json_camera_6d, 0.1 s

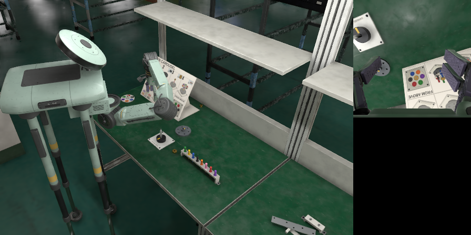R -147 -137 1856, 0 80 60, -35 -56 75, 108. Base. Camera 2013, 0 -80 -60
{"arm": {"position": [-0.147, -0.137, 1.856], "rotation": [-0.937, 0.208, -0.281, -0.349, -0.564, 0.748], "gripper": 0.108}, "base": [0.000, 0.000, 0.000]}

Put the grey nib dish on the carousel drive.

{"arm": {"position": [-0.111, -0.098, 1.852], "rotation": [-0.914, 0.242, -0.326, -0.406, -0.550, 0.730], "gripper": 0.068}, "base": [0.000, 0.000, 0.000]}
